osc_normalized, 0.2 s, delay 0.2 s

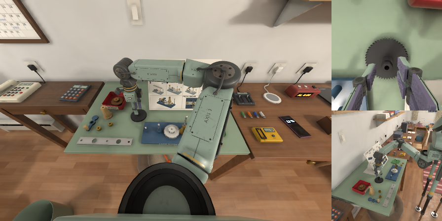R 660 174 67, 0 0 -100, 100 -3 0, 38. Base. Head 1 49. Camera 234 1 543, 66 1 -75, 1 -100 0

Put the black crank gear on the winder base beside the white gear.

[0.004, 0.001, -0.067, 0.000, 0.000, 0.000, 0.37, 0.000, 0.000, 0.000, 0.000, 0.000]
